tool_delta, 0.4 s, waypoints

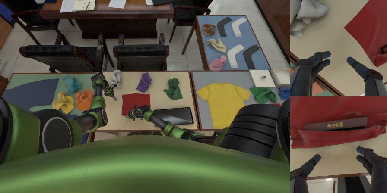R -83 993 193, 0 100 0, 100 0 0, 89, tips 0 -54 145, 12 53 147, -12 53 147. L -281 956 367, 0 100 0, 71 0 -71, 40, tips 0 29 146, 12 -28 147, -12 -28 147. Base. Head 0 69. Camera 1808, 0 93 36, 100 0 0

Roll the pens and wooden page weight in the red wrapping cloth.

R520499502500500500501t500500501i500500500m500500500 L500500500500500500501t500500500i500500500m500500500
